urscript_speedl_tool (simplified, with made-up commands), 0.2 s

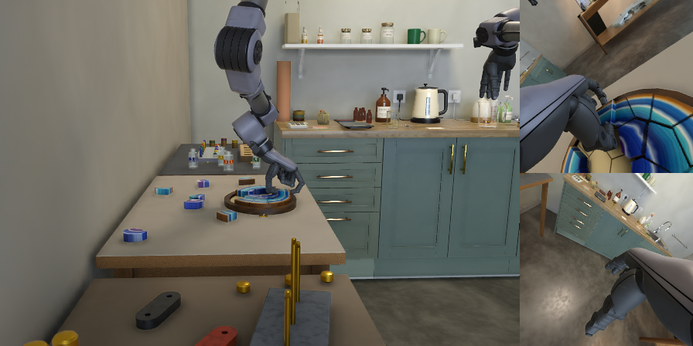R 679 73 1497, 0 100 0, 22 0 98, 96, tips 15 -12 123, 26 105 124, 5 106 125, -16 106 122, -40 102 103. L 70 353 1404, 0 100 0, -99 0 -13, 18, tips 15 -23 108, 23 -68 109, 5 -44 63, -12 -42 56, -28 -40 52. Base. Camera 375, 0 20 98, 100 0 0

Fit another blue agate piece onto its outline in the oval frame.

right: speedl(in_tool([0.000, 0.000, 0.000, 0.00, 0.00, 0.00]), a=5)
right: rq_move(0)
right: set_thumb([0.000, 0.000, 0.000])
right: set_index([0.000, 0.000, 0.000])
right: set_middle([0.000, 0.000, 0.000])
right: set_ring([0.000, 0.000, 0.000])
right: set_little([0.000, 0.000, 0.000])
left: speedl(in_tool([-0.001, 0.001, 0.024, 0.00, 0.00, 0.00]), a=5)
left: rq_move(247)
left: set_thumb([0.000, 0.000, 0.000])
left: set_index([0.000, 0.000, 0.000])
left: set_middle([0.000, 0.000, 0.000])
left: set_ring([0.000, 0.000, 0.000])
left: set_little([0.000, 0.000, 0.000])
set_base([0.000, 0.000, 0.00])
